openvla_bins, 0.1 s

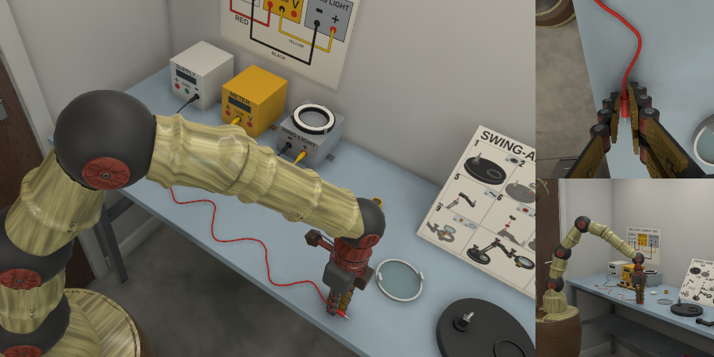R 143 267 889, -3 70 71, 61 -55 57, 10. Base. Camera 843, 9 -67 -74

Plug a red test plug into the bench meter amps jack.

128 125 126 128 128 128 0 128 128 128
